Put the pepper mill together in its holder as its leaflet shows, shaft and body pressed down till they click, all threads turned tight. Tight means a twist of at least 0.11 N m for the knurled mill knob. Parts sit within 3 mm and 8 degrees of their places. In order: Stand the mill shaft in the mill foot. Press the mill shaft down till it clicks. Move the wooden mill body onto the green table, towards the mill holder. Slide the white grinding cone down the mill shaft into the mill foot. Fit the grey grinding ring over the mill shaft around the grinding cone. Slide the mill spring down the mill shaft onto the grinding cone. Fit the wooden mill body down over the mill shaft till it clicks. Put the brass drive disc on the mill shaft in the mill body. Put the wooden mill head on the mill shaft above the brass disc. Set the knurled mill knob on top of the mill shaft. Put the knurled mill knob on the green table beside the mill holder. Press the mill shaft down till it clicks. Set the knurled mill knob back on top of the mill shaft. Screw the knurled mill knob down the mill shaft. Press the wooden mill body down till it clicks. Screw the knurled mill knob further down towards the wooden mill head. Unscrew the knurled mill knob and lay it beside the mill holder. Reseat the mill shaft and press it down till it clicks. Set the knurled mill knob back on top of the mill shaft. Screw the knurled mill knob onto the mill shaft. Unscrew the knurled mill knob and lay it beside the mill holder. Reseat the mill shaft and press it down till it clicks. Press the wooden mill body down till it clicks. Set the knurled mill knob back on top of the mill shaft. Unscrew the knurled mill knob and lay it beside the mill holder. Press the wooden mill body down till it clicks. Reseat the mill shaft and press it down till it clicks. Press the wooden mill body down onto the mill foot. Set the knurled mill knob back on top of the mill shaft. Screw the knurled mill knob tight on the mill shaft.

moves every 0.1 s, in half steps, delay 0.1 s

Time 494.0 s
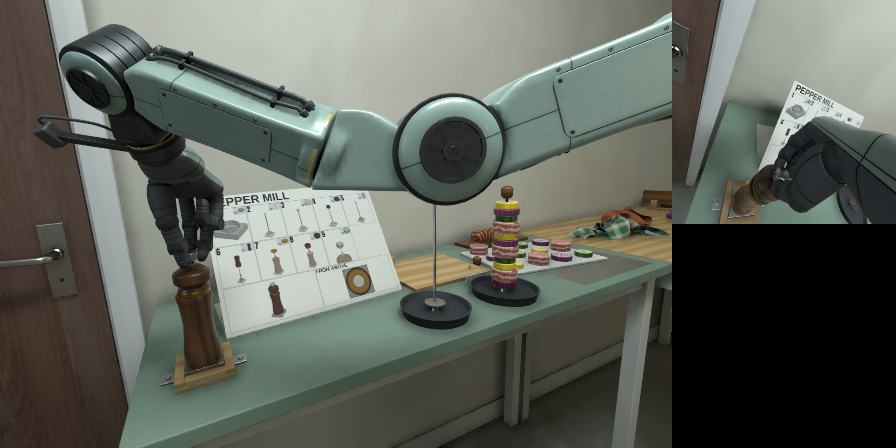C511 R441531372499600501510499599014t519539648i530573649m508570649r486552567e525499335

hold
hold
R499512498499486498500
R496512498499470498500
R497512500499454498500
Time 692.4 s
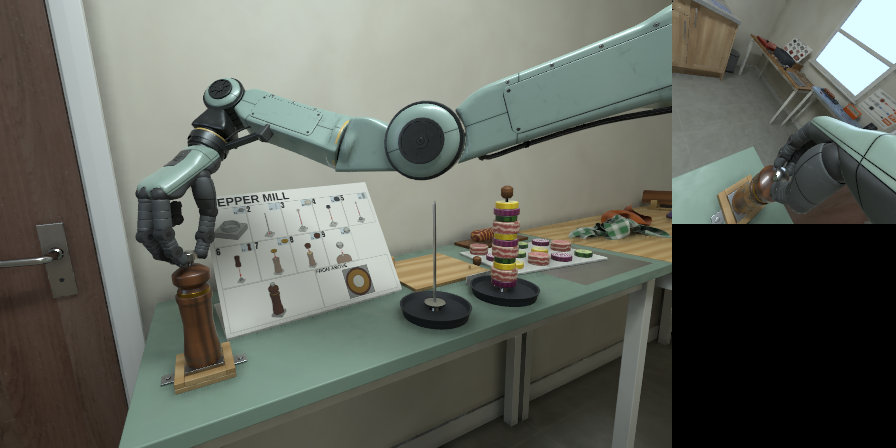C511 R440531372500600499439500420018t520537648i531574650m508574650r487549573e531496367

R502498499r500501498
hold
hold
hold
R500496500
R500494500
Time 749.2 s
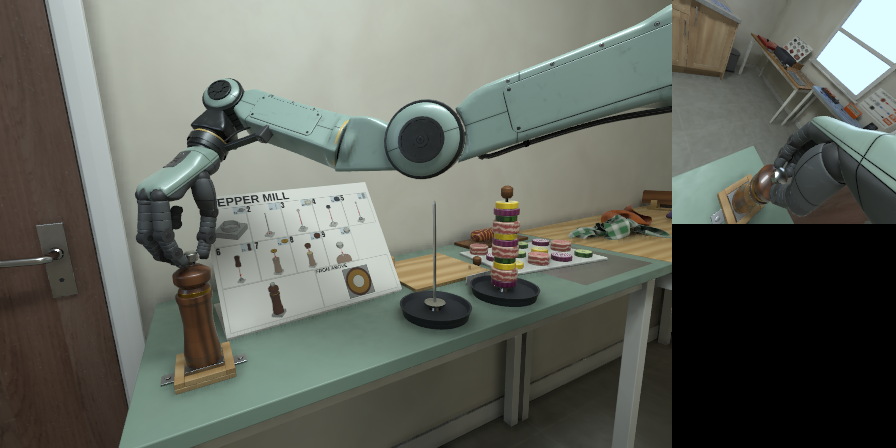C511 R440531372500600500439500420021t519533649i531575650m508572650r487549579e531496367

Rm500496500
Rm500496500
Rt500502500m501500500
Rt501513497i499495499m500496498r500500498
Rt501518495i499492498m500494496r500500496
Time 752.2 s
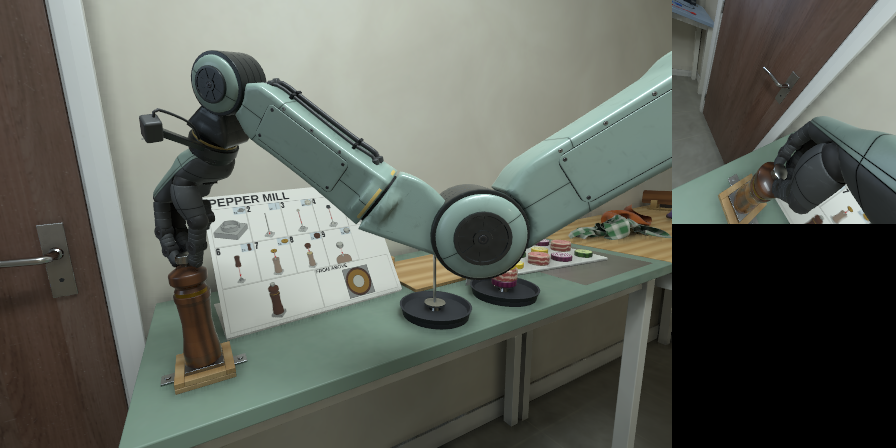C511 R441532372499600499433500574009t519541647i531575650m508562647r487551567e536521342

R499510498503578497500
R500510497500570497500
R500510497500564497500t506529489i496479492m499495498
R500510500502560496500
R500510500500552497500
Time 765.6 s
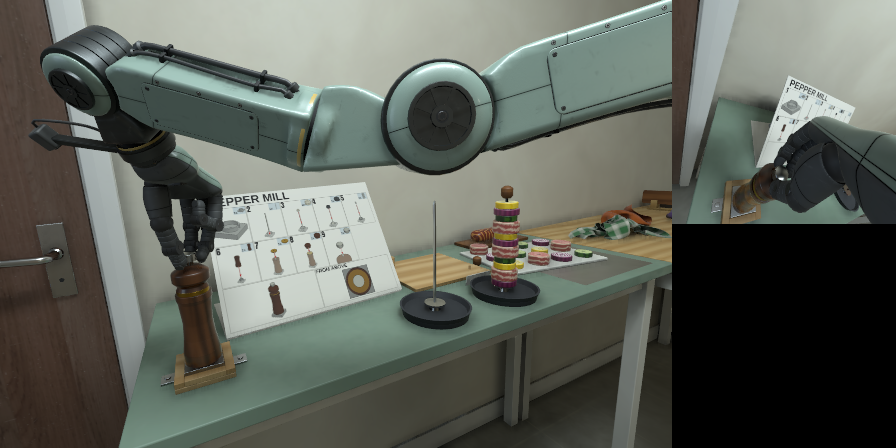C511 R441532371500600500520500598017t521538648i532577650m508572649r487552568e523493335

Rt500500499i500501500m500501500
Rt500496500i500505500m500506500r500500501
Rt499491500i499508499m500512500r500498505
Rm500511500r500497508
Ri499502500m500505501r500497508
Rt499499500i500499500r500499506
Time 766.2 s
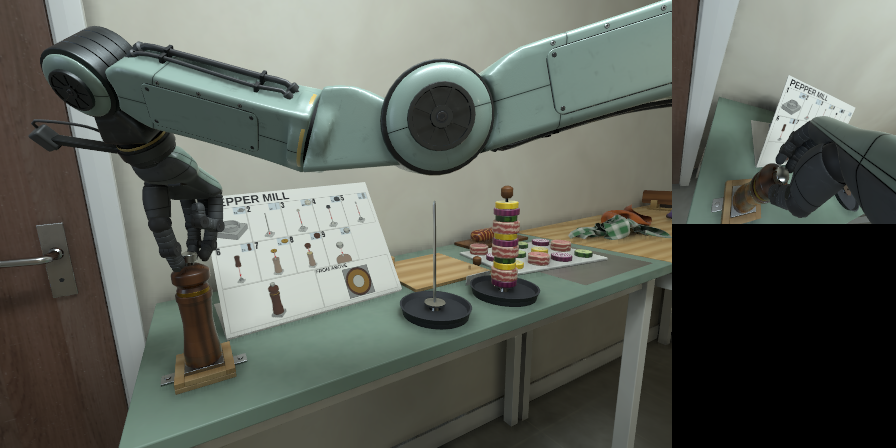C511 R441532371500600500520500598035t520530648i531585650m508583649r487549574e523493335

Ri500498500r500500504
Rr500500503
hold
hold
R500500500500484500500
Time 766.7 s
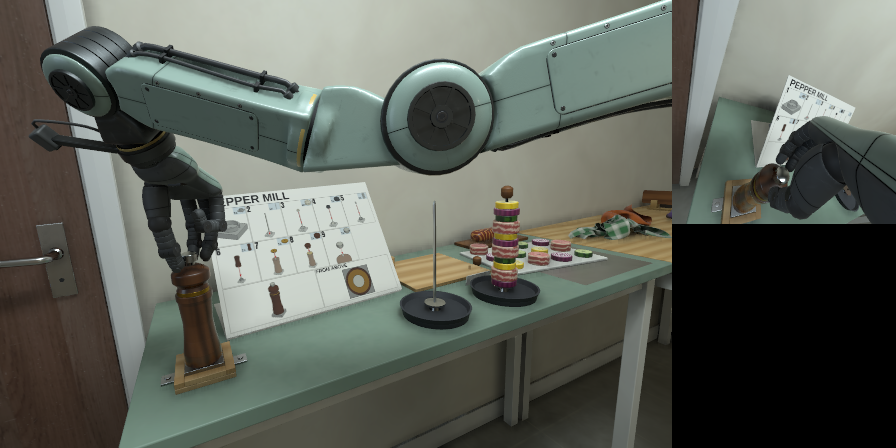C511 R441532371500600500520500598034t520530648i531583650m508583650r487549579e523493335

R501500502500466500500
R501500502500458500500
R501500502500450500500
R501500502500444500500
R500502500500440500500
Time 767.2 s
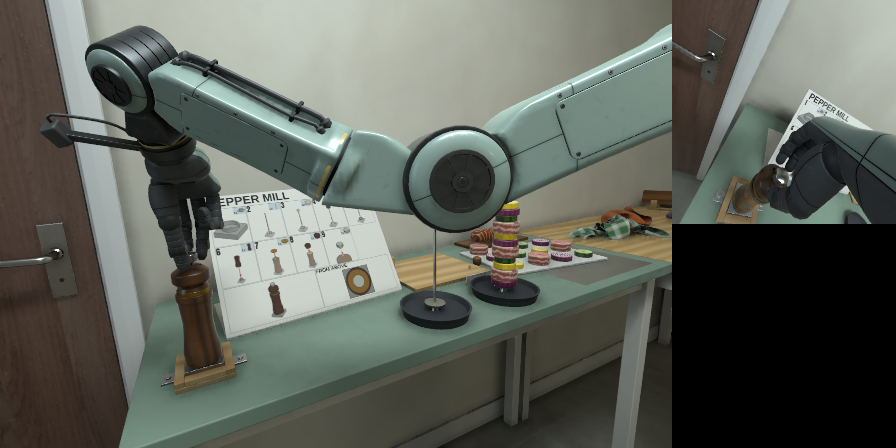C511 R441532371500600500483500598034t520530648i531583650m508583650r487549580e528507336

R500500500500432500500
R501500502498424501500
R501500502498420501500
R501502504498418501500
R500500503498416501500
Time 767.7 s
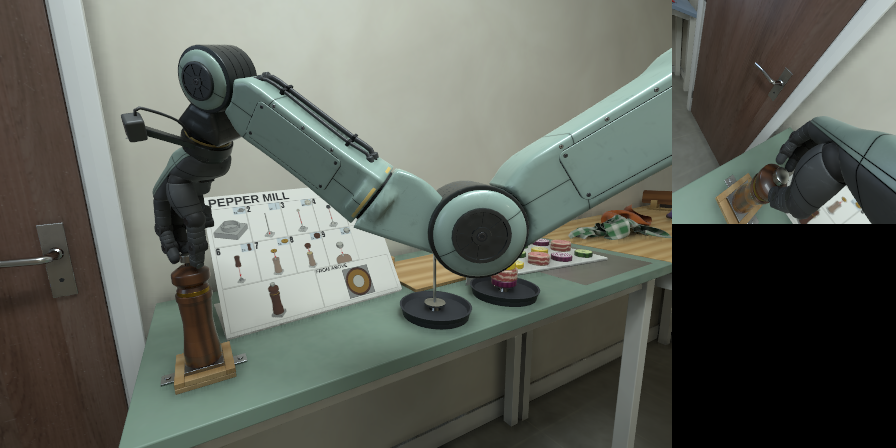C511 R441532372500600501418500557034t520530648i531583650m508583650r487549580e538523345

R500500500497416500500
R500500500497418500500
R500500503497418500500
R500500503497418500500
R498498501497422500500
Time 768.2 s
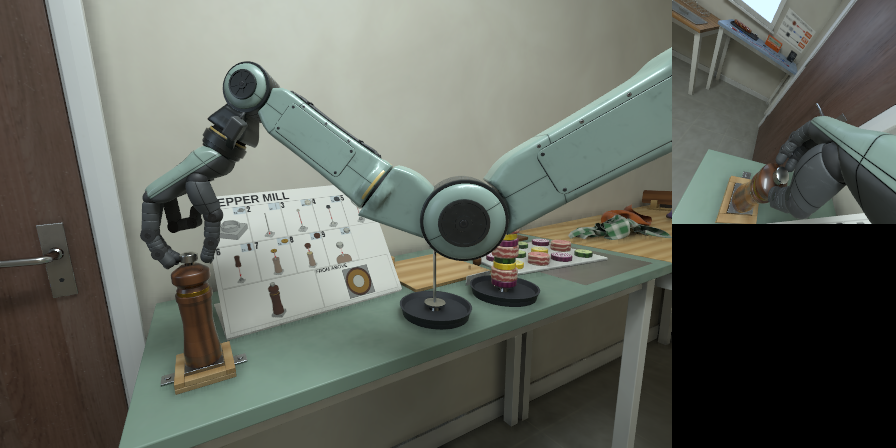C511 R441532372501600501401501488034t520530648i531583650m508583650r487549580e539521355

R498498501497430500500
R500498500497434500500
R500498500497440500500
R500498500497448500500
R500500500497458500500
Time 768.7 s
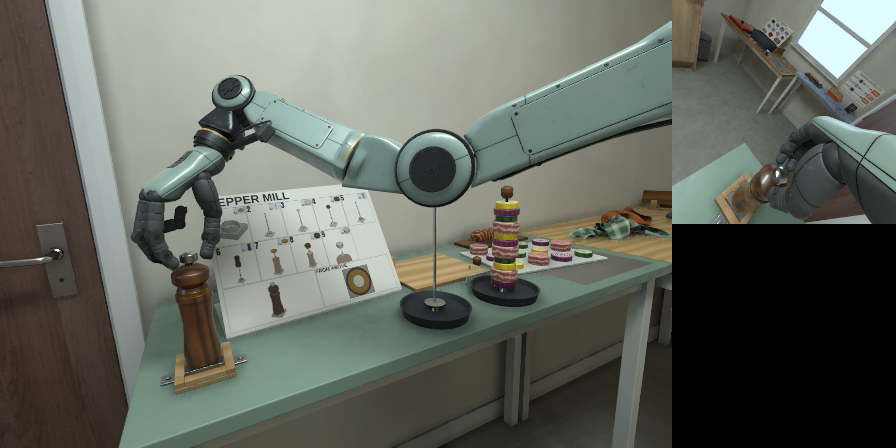C511 R440532372500600501432500427034t520530648i531583650m508583650r487549580e533501366

R501500502497476500500
hold
R500498500500500500500
hold
hold
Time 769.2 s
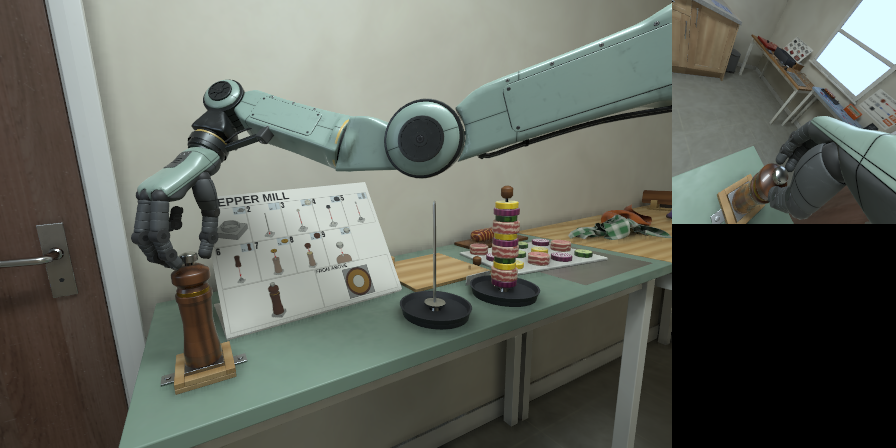C511 R440531372500600500440500420034t520530648i531583650m508583650r487549580e531495367

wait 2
Rt500501500i500499500m500497500
Rt500504500i500496500m500494500
hold
Rt500504500i500496500m500494499
Rt500503500i500496500m500494499
Rt500503500i500496500m500495500
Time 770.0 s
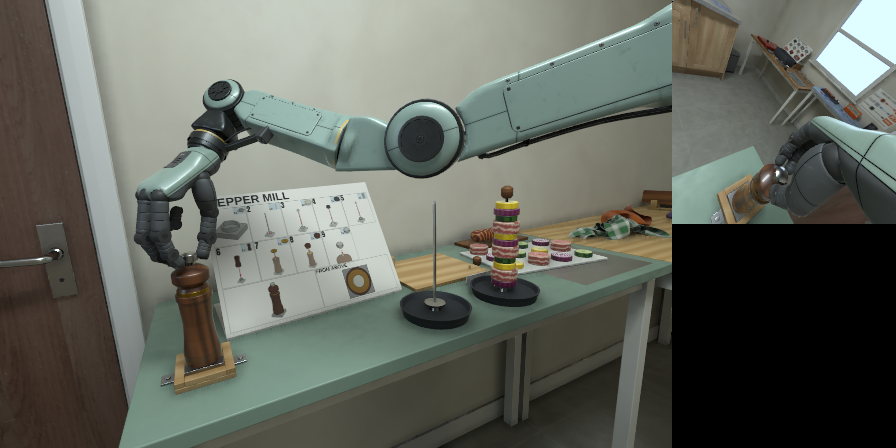C511 R440531372500600500440500420024t520534648i531579650m508576650r487549580e531495367

Rt500503500i500496500m500496500
Rt500504500i500496500m500501500
Rt499499500i500496500m500501500
Rt500506498i499497499m500496498
Rt502519494i498492497m499490496r500500497
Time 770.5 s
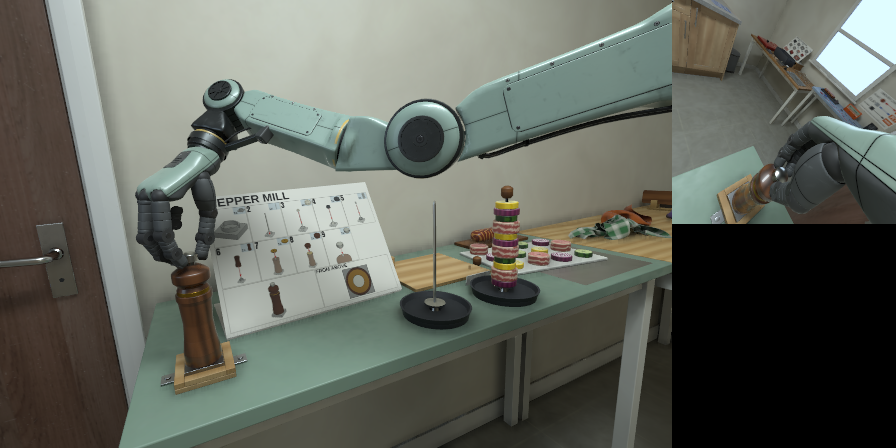C511 R440531372500600500440500420020t519535649i531574650m508574650r487549580e531495367

Rt502521494m499490496r500500496
Rt502522493i499490497m499490496
Rt502522492i499489496m500490496r500500497
Rt502522493i498488496m500489496r500500497
Rr500500497
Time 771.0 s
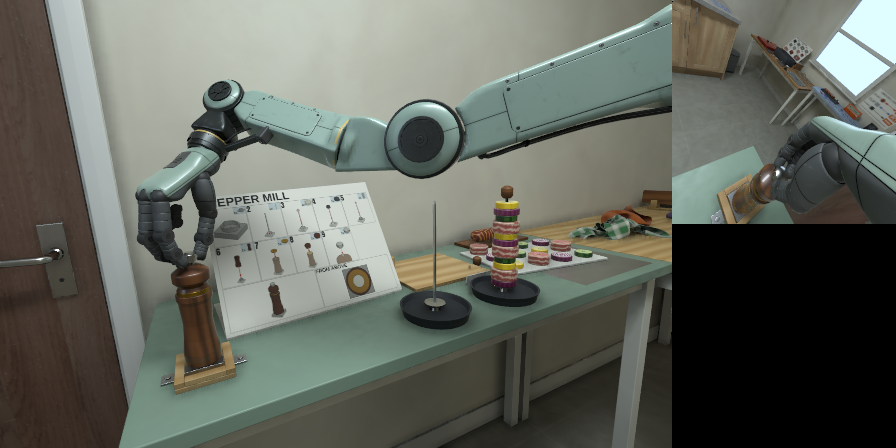C511 R440532372500600499440500420014t520539648i531574650m508570649r487549575e531495367

Rt502523492i497487496r500500497
Rr500501497
R502502499t502525491i498486495m500489495r500501497
R500506500r500501497
R500512500t503527490i498485495m499488495
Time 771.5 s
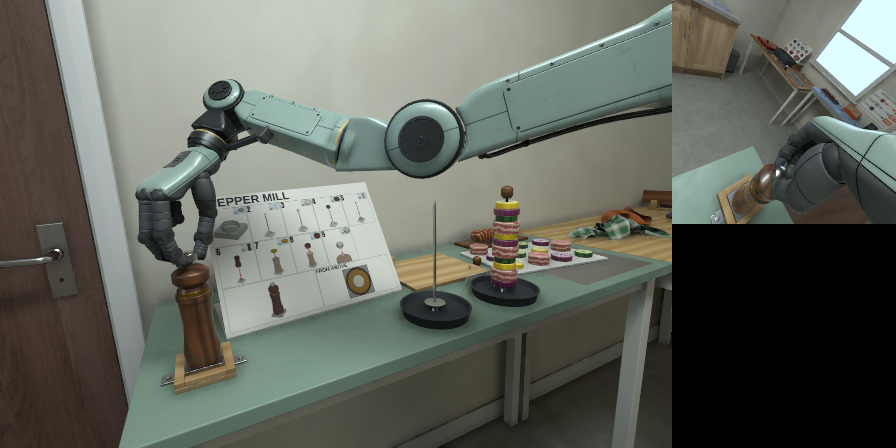C511 R440531372500600499440499420014t520539648i531574650m508570649r487550570e531496367

R501514502t503530488i497484494m499486494r500501498
R501516502502506499500t503531487i497483494m499486493r500502499
R500516500502524499500
R500516500500538500500
R500516500499548498500
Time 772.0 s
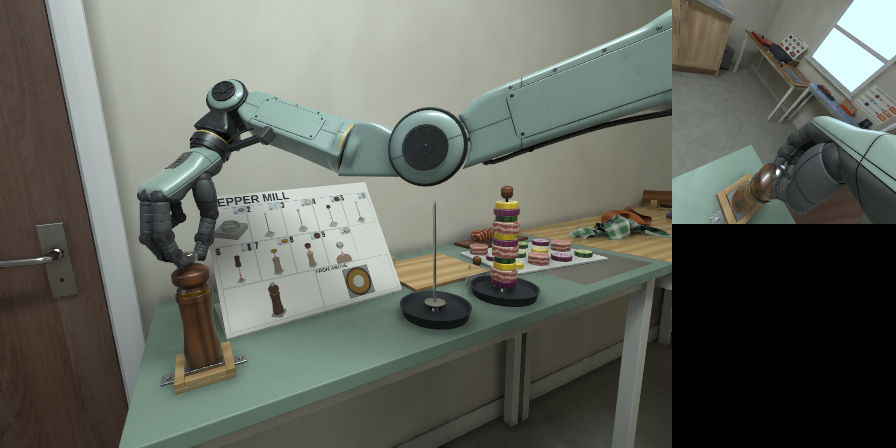C511 R440532372499600500433500425012t520540648i532574649m507569649r487551568e532500366

R500516500500558497500
R500516500500564497500
R500516497500570497500
R502516499502576499500
R502516499502580499500t504530488i495482493m500487494
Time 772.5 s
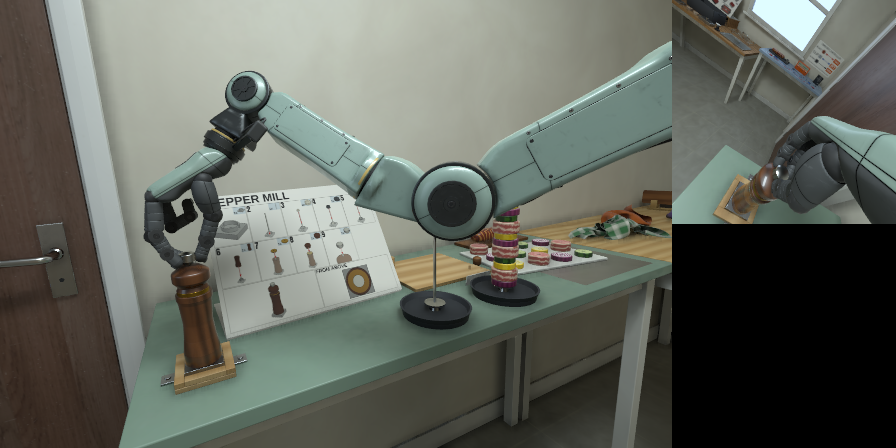C511 R441532372499600499402499480012t520540647i532574650m507569649r487552568e539520357

R500516497500584497500
R499516498500584497500
R499516498502584496500
R500516497502586496500
R499516496502584496500
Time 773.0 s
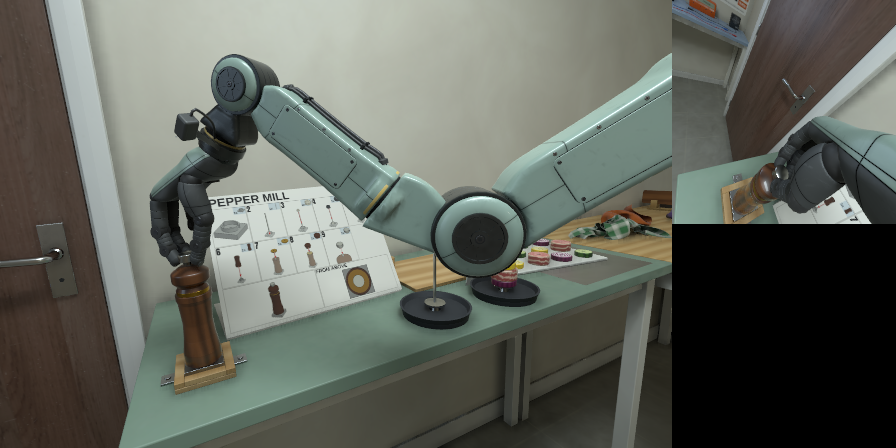C511 R441532372499600499417500556013t522540648i530575650m508568648r487552568e538523344

R497516497502582496500
R499516498503578497500
R500516497503570497500t500530488i497480493m499489495
R500516497500564497500
R499516498500560497500
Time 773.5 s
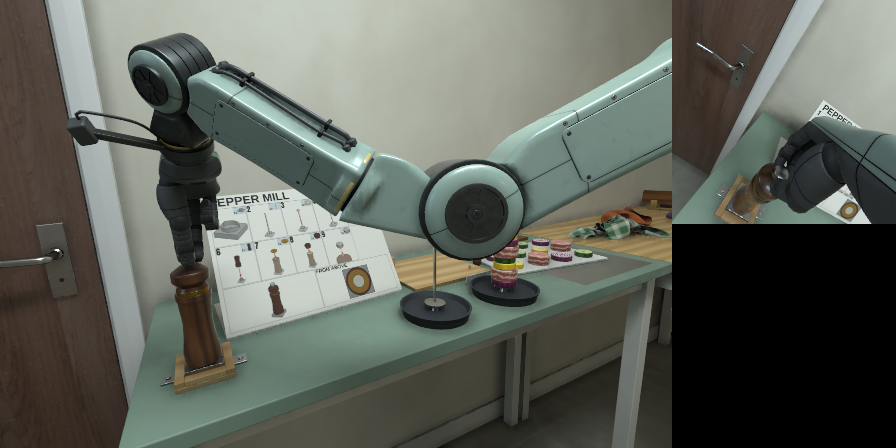C511 R441532371499600500476500597012t521540648i531575650m508568648r487552568e529510336

R499516498500552497500
R499516498500544497500
R499516498499538496500
R499516498497522497500
R502516499499506498500
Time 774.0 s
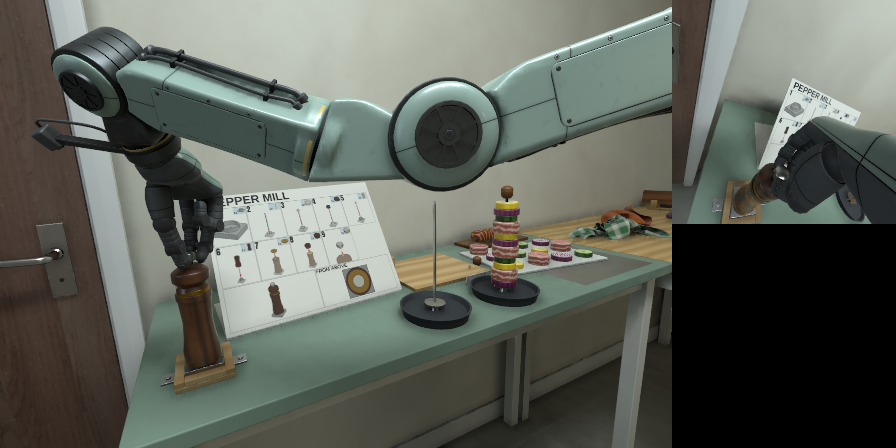C511 R440532371499600500519500598012t520540648i531575650m507568649r487552568e523492335

hold
R499516498
hold
hold
R500512500
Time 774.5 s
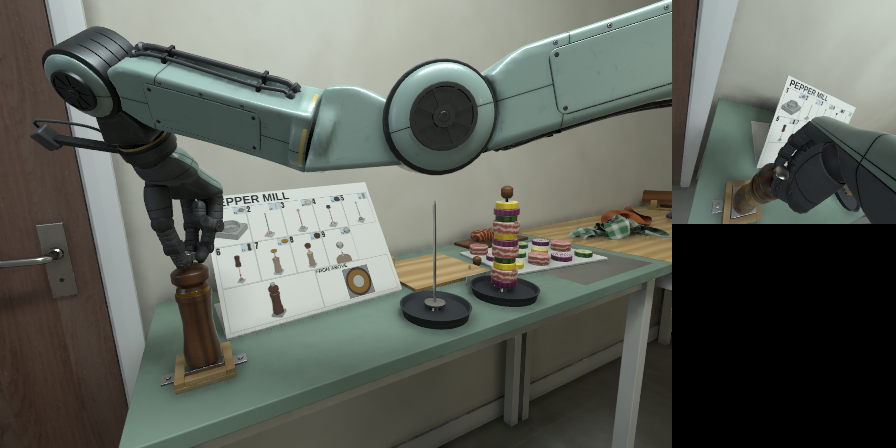C511 R441532371499600500520500598012t520540648i531575650m507568649r487552568e523493335

R500506500
R500504500
R500502500
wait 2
Rt500523492i498485495m500491496
Rt500508498i499495499m500497499
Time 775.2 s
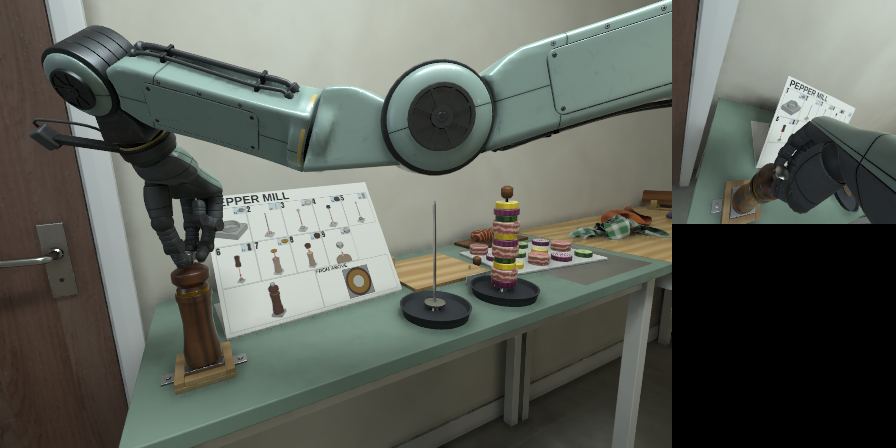C511 R441532371500600500520500598013t520540648i531575650m507569649r487552568e523493335

Rt500499500i500501500m500501500
hold
Ri500501500
Rt500500499i499501500m500501500
Rt500498500i499503500m500503500
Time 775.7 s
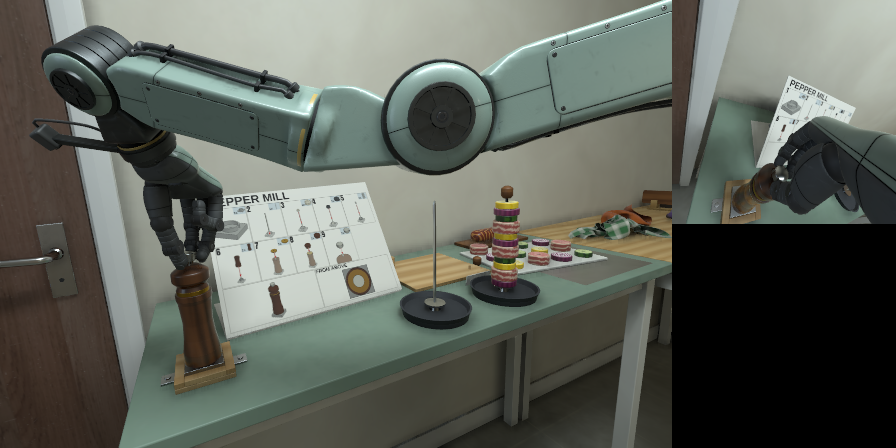C511 R441532371500600500520500598017t520538648i531577650m507570649r487552568e523493335

Rt500493500i499507500m500510500r500499503
Rt500491501i500508500m501514501r500499506
Rt500494501i500505500m501510501r500499506
Ri501500500m501504501r500499506
Rr500498505
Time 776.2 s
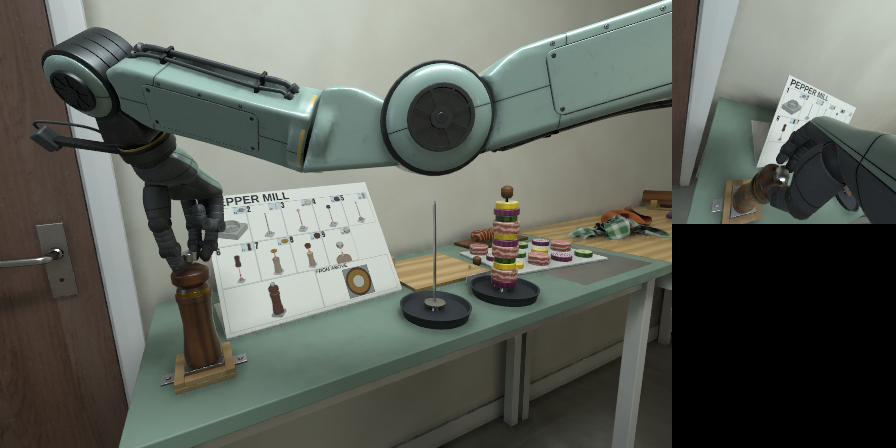C511 R441532371500600500520500598036t520529649i530585650m508583650r487550574e523493335

Ri500498500r500498505
hold
hold
hold
R500500500500484500500
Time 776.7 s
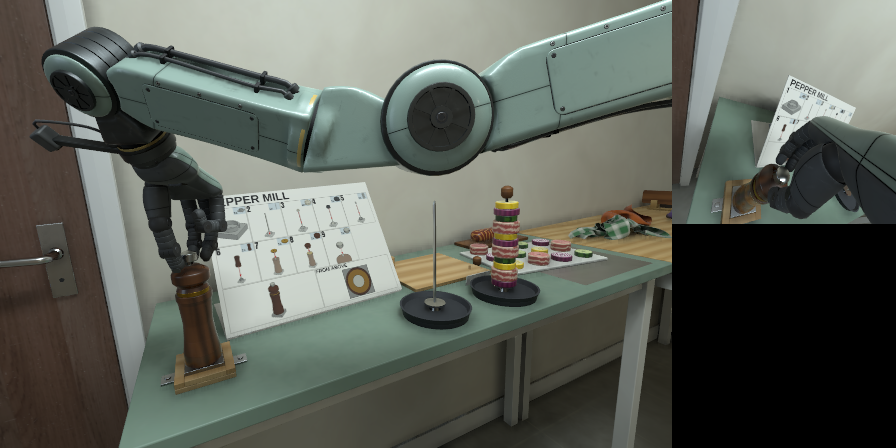C511 R441532371500600500520500598035t520529649i531583650m508583650r487548579e523493335

R500500500500466500500
R503502500500458500500
R501500502500450500500
R501500502500444500500
R500500500500440500500
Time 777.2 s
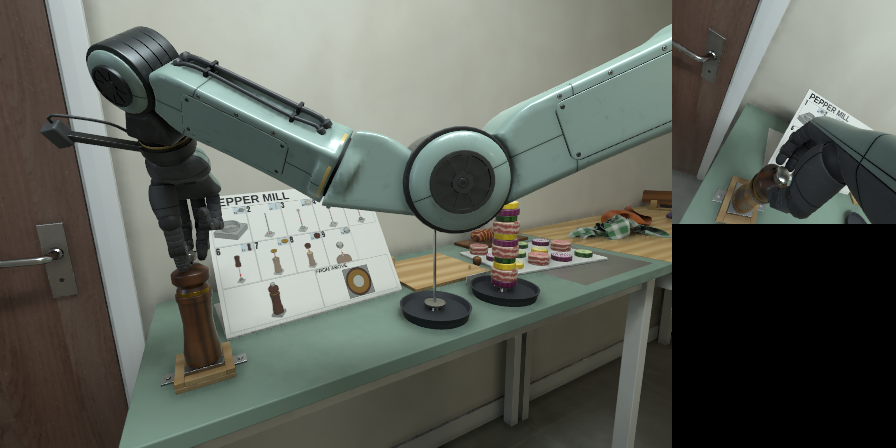C511 R441532371500600500477500597035t520529649i531583650m508583650r487548579e530511336

R500502500500432500500
R501502502498424501500
R501500502498420501500
R500500503498418501500
R500500503498418501500
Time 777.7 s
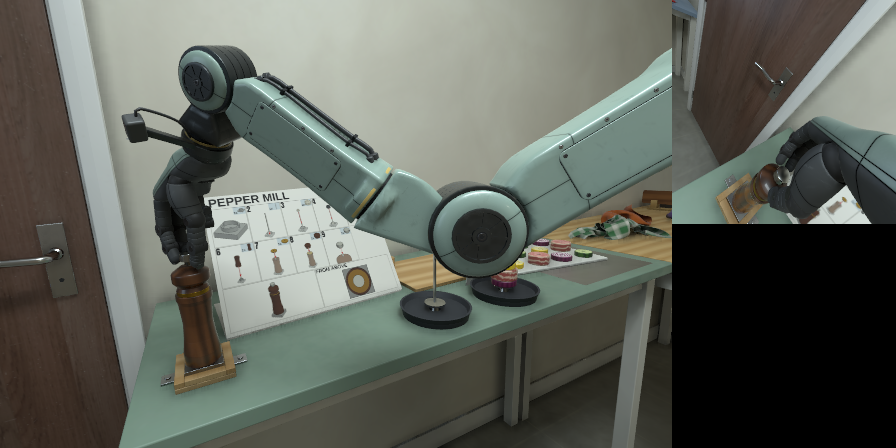C511 R441532372500600501418500557035t520529649i531583650m508583650r487548579e538523345

R501500502498418501500
R501500502497416500500
R498500501497418500500
R498500501497418500500
R498498501497422500500
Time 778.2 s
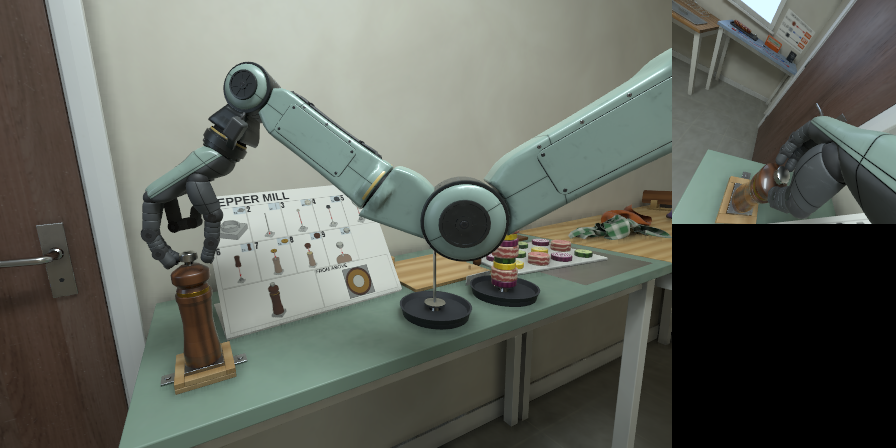C511 R441532372500600501402500480035t520529649i531583650m508583650r487548579e539519358

R498498501497430500500
R501500502497434500500
R501500502497440500500
R500498500497448500500
R499498498499456498500
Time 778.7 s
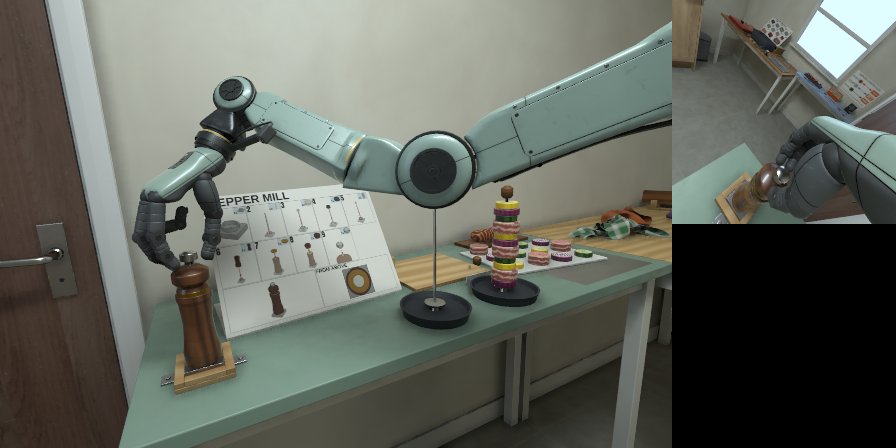C511 R440532372500600500428500431035t520529649i531583650m508583650r487548579e534505365

R500498500499476498500
hold
hold
hold
hold
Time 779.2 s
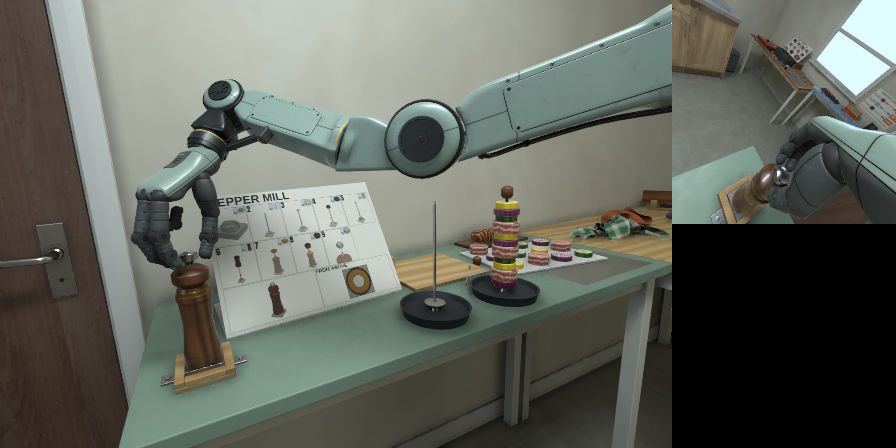C511 R440532372500600500439500420035t520529649i531583650m508583650r487548579e531495367

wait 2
Rt500502500i500498500m500497500
Rt500505500i500495500m500494500
Ri500495500
Rt499505500i500495500m500494500
Rt499504500i500495500m500494500
Rt500504500i500495500m500494500
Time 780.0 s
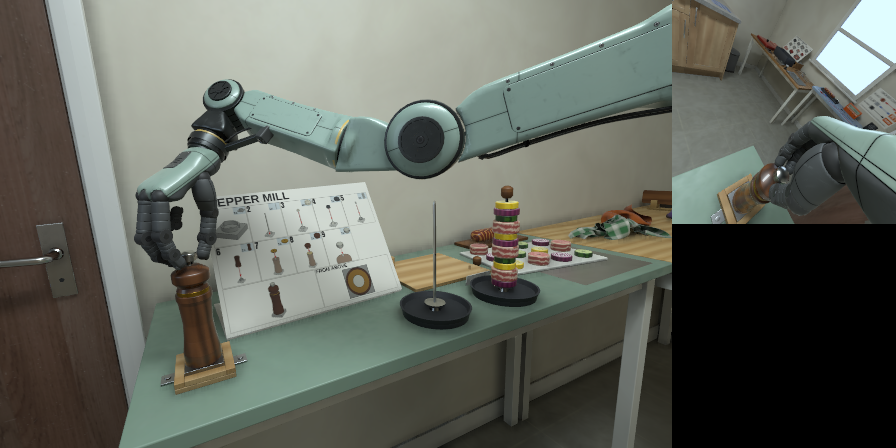C511 R440532372500600500439500420022t520535649i531577650m508576650r487548579e531496367

Rt500505500i500494500m500494500
Rt500501500i500499500m500498500
Rt501514496i499494498m499493497r500500499
Rt503528490i498488495m499488493r500500496
Rt504536485i497483493m499483491
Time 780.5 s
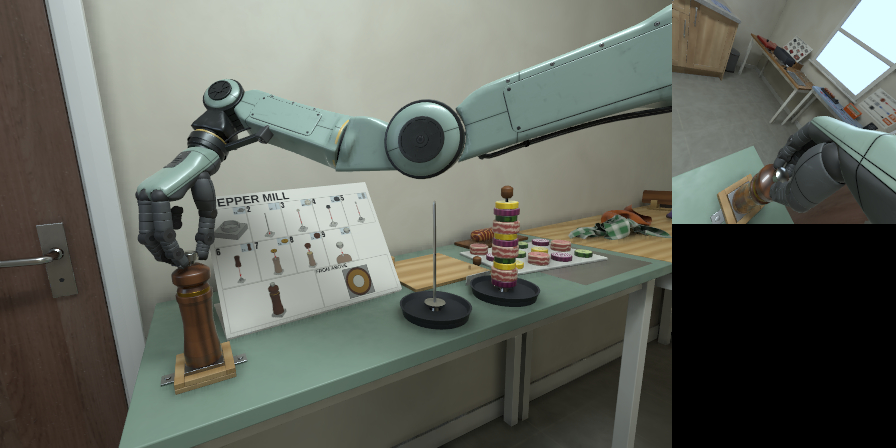C511 R440532372500600500439500420016t520537649i531573650m508572650r487548579e531496367

Rt504534486r500500496
Rt503534486i497482493m499483492r500500497
Rr500500497
Rr500500497
Rr500501497
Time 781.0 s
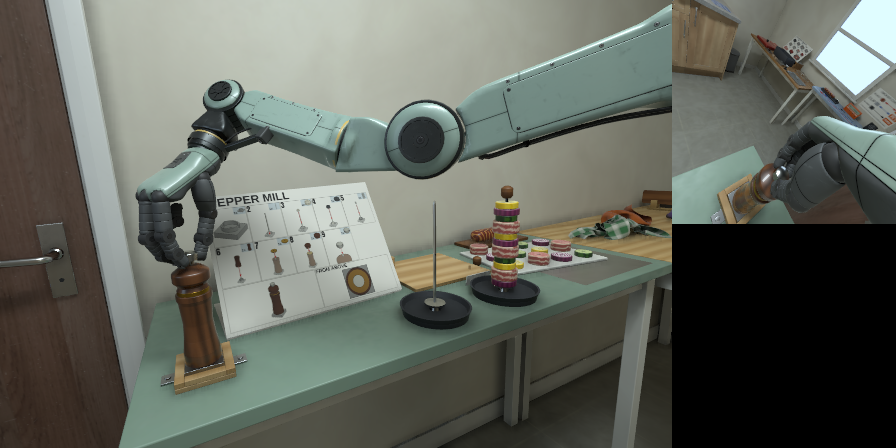C511 R440532372500600500439500420014t520539648i531573650m508571650r487548573e531496367

R500500500
R500506500r500501497
R500510500
R502514499
R500516500500506500500r499502499
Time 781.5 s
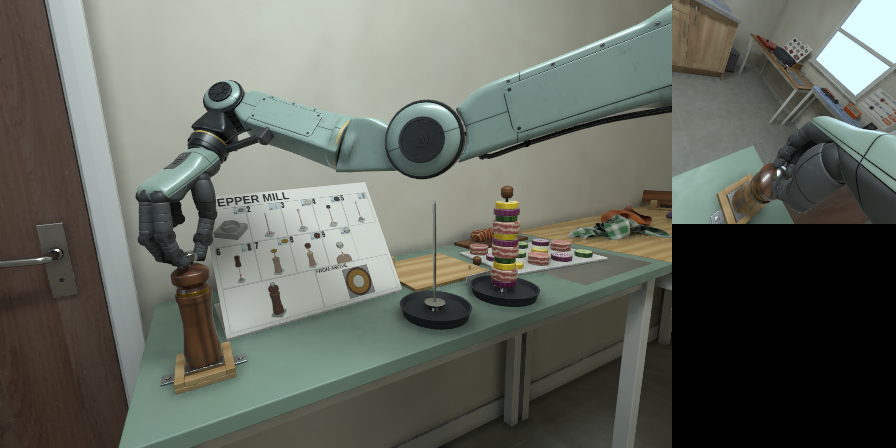C511 R440532372500600500439500420014t519539648i531573650m508571650r487550569e531496367

R501516502500522500500
R501516502500538497500
R500516500500550497500
R500516500500558497500
R502516499500564497500
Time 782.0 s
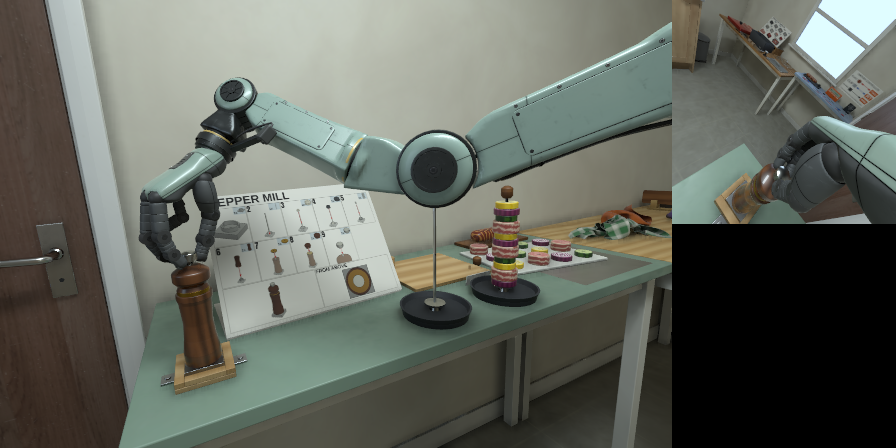C511 R440532372499600500418499443013t518539648i531572650m508571649r486552568e536511363

R502516499502570499500
R502516499502576499500
R502516499500580497500
R500516500500582497500
R500516497500584497500t506533486r500500499
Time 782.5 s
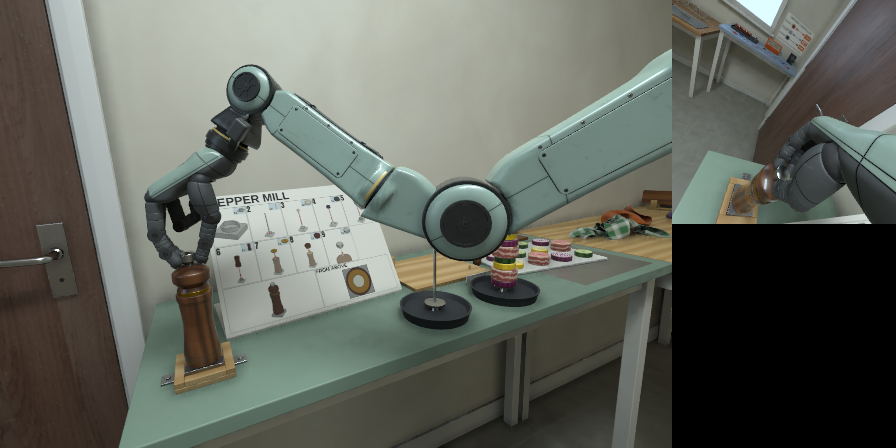C511 R441532372499600500401499511013t518539648i531572650m508571649r486552568e540523352

R500516497500586497500
R500516497500586497500
R500516497502584496500
R499516498502582496500
R499516498502578496500
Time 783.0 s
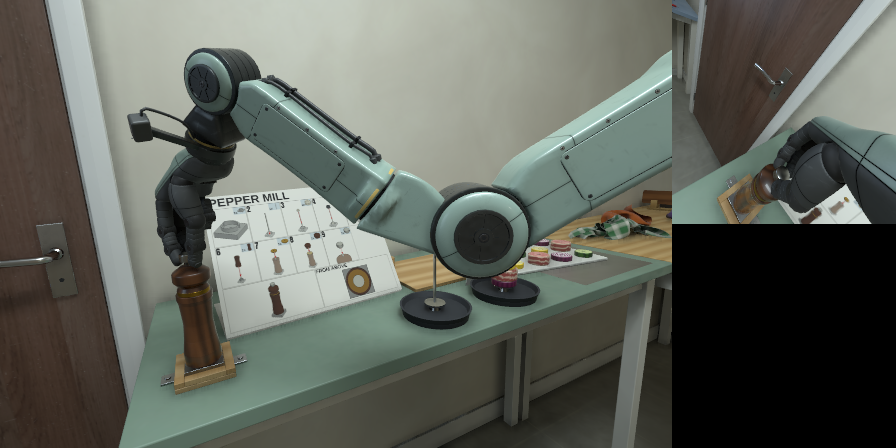C511 R441532372499600499439500579013t519539648i531572650m508570649r486551567e535519340

R500516497503572497500
R500516497502564499500i496481493m499485493
R499516498500560497500
R500516500500552497500
R499516498500544497500
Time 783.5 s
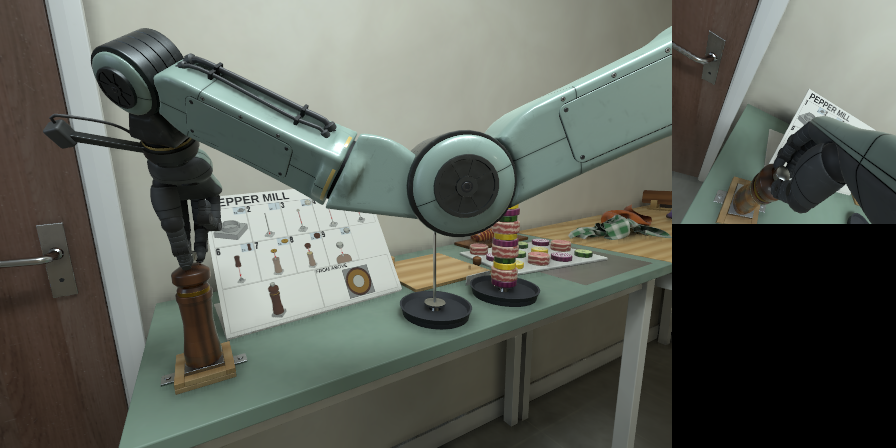C511 R441532372499600500493500600013t519539648i531573650m508570649r486551567e527506336

R499516498499538498500
R500516500499522498500
R502516499
hold
hold
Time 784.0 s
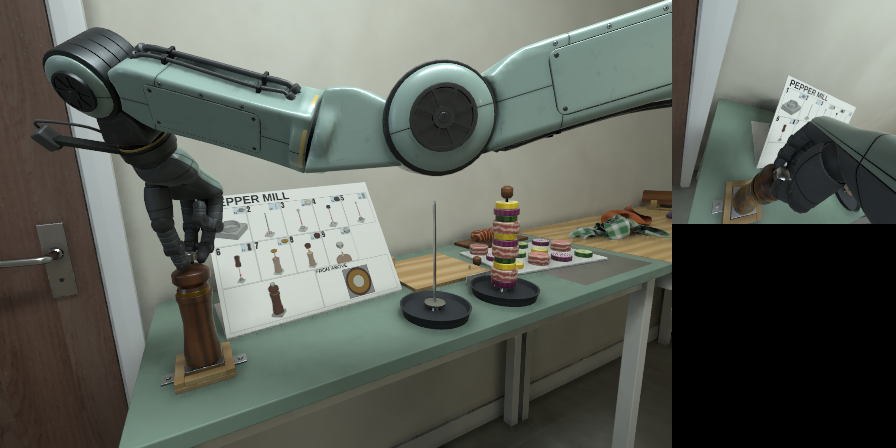C511 R441532371499600500520500598013t520539648i531573650m508570649r486551567e523493335

R500510500
R500506500
R500504500
R500502500
hold
hold
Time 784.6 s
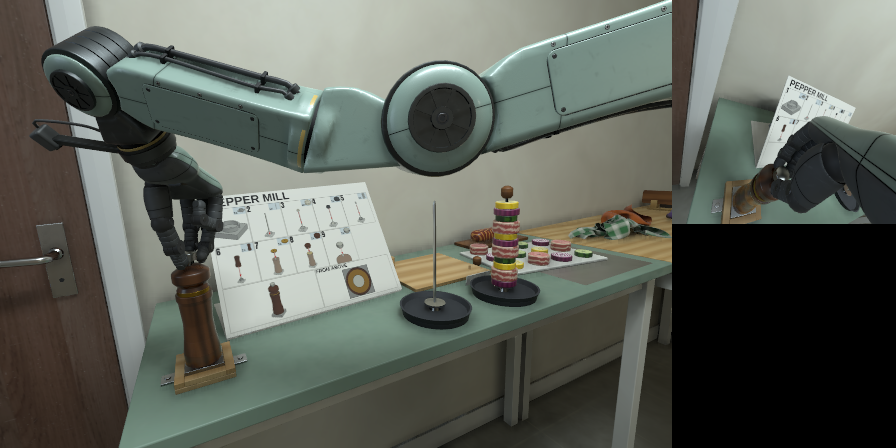C511 R441532371500600500520500598014t520539648i531573650m508571649r486551567e523493335

R500502500t502518495i498490497m500492497
Rt499500500i500499500m500499500
Rt500499500i500501500m500501500
hold
Rt500501499i500501499m500501499
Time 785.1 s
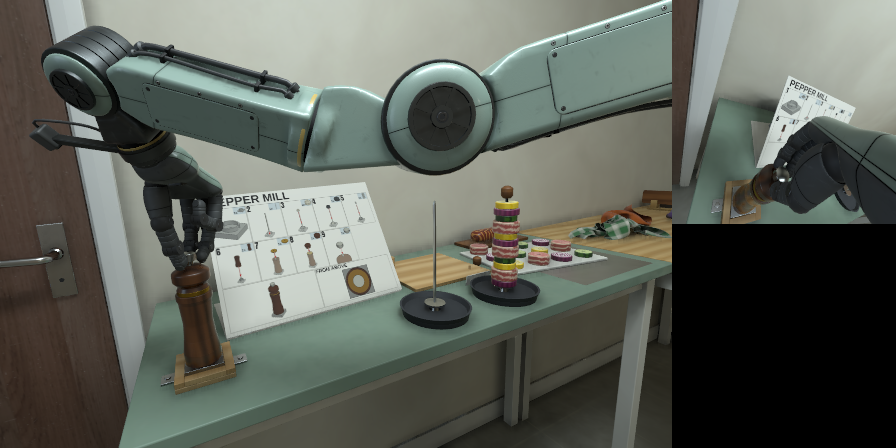C511 R441532371500600500520500598018t520536649i531574650m508572650r486551567e523493335

Rt500500499i500501500
Rt500496500i500505500m500505500r500500501
Rt500492500i499509500m500511500r500498506
Rm500511501r501497508
Rt500496500i500504500m500506500r501497508
Rm500501500r500499506
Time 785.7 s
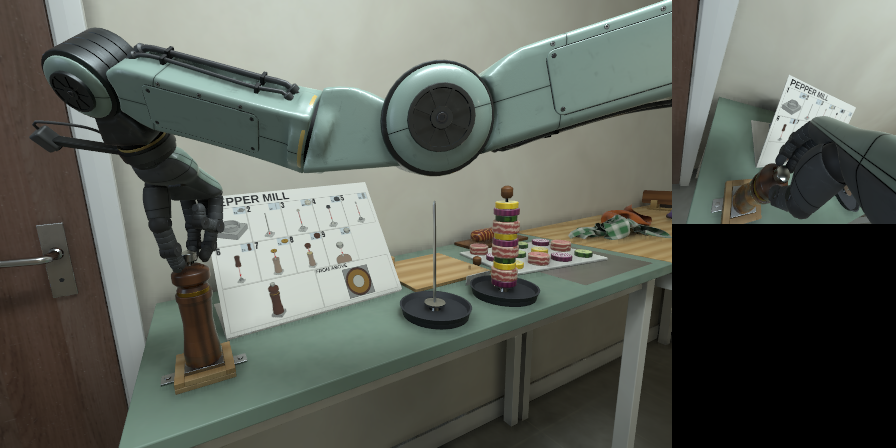C511 R441532371500600500520500598035t520529648i530583650m508583650r486549574e523493335

Rt500501500m500499500r500500504
Rr500500503
Rr500500502
hold
hold
R500500500500484500500
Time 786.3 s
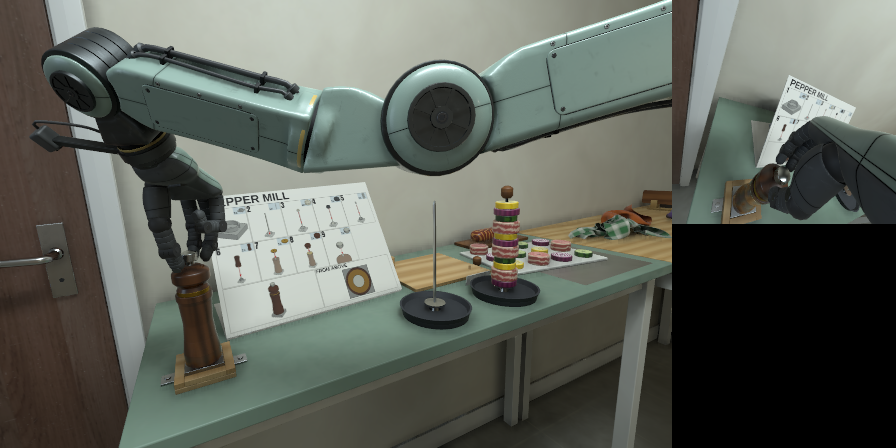C511 R441532371500600500520500598034t520530648i531583650m508583650r486548580e523493335

R500500500500466500500
R503502500500458500500
R501500502500450500500
R501500502500444500500
R500500500500440500500
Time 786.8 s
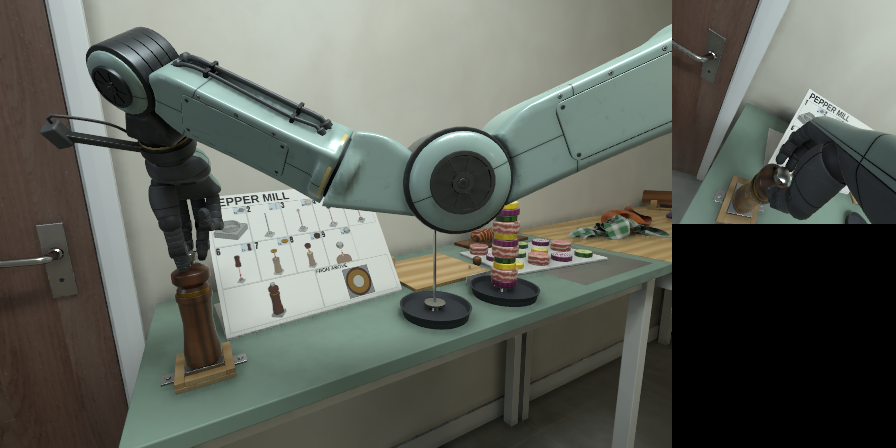C511 R441532371500600500477500597034t520530648i531583650m508583650r486548580e530511336

R501502502500432500500
R501500502500424500500
R501500502498420501500
R500500503498418501500
R500500503497416500500
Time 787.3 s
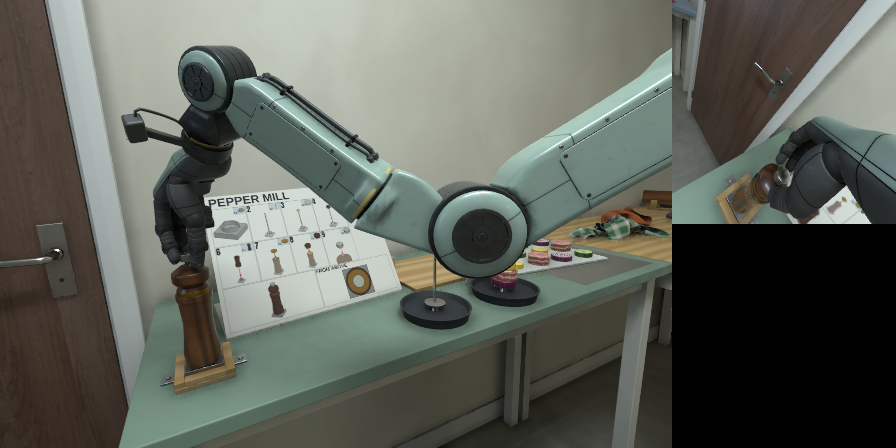C511 R441532372500600501422500563034t520530648i531583650m508583650r486548580e537522342

R501500502497416500500
R501500502498418501500
R498500501497418500500
R498500501497418500500
R498500501497424500500
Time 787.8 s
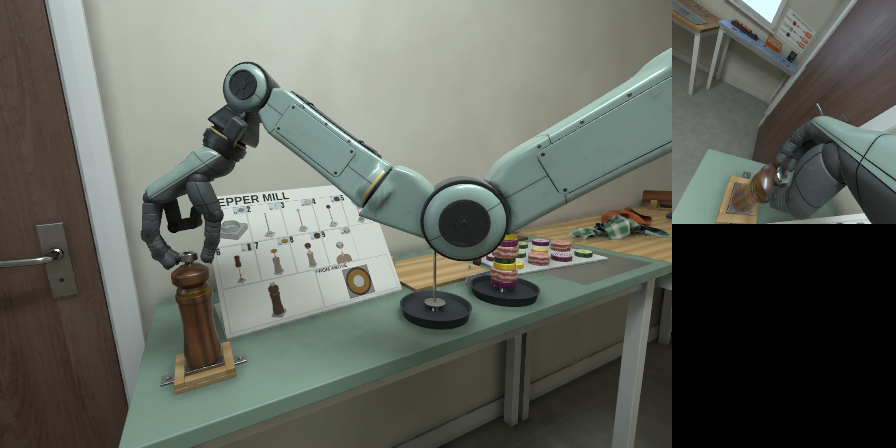C511 R441532372500600501401501488034t520530648i531583650m508583650r486548580e539521355

R498500501497430500500
R500498500497432500500
R500498500497440500500
R501498502497448500500
R500498500497458500500
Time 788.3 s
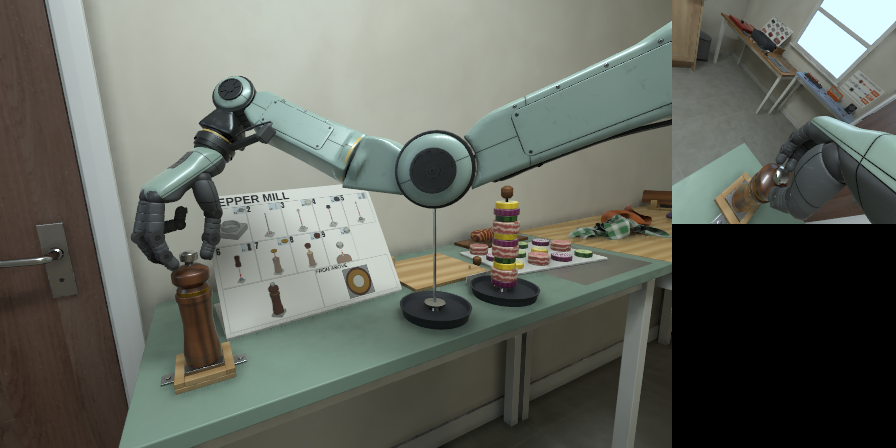C511 R440532372500600501432500427034t520530648i531583650m508583650r486548580e533501366

R500498500499476498500
hold
hold
hold
hold
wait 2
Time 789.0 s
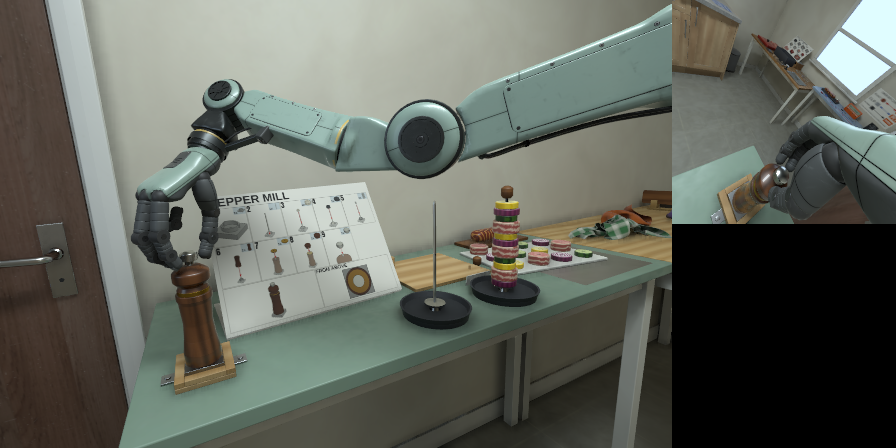C511 R440532372500600500440500420034t520530648i531583650m508583650r486548580e531495367

Ri500498500m500498500
Rt500503500i500495500m500495500
Ri500495500
Rt500503500i500495500m500495500
Rt500503500i500495500m500495500
Ri500495500m500495500
Rt500503500i500495500m500495500
